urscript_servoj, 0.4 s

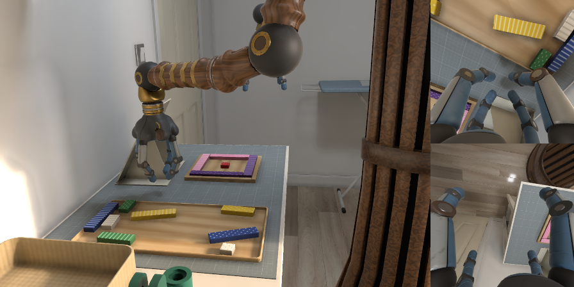R joints 44 78 -122 95 73 -60 -31, 635 -238 248, 0 0 -100, 0 100 0, 195, tips 0 -110 179, 109 0 179, 0 109 179, -109 0 179. L joints -64 -20 68 93 19 -86 -76, 457 428 83, -2 0 -100, -33 95 1, 44, tips 0 32 179, 33 0 179, 0 -32 179, -32 0 178. Torso joints 690. Base. Camera -464 1013 490, 72 -63 -29, -67 -74 -4
servoj([0.7740, 1.3573, -2.1296, 1.6562, 1.2700, -1.0480, -0.5451]) # right
rq_move(0) # right
set_thumb([0.000, -0.110, 0.179]) # right
set_index([0.109, 0.000, 0.179]) # right
set_middle([0.000, 0.109, 0.179]) # right
set_ring([-0.109, 0.000, 0.179]) # right
servoj([-1.1109, -0.3499, 1.1869, 1.6213, 0.3249, -1.5062, -1.3203]) # left
rq_move(197) # left
set_thumb([0.000, 0.032, 0.179]) # left
set_index([0.033, 0.000, 0.179]) # left
set_middle([0.000, -0.032, 0.179]) # left
set_ring([-0.032, 0.000, 0.178]) # left
set_torso([0.690])
set_base([0.000, 0.000, 0.0000])

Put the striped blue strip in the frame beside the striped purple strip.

servoj([-1.3096, -0.4715, 1.4119, 1.4882, 0.4683, -1.4286, -1.6614]) # left
set_thumb([0.000, 0.032, 0.178]) # left
set_base([0.000, 0.000, -0.0005])
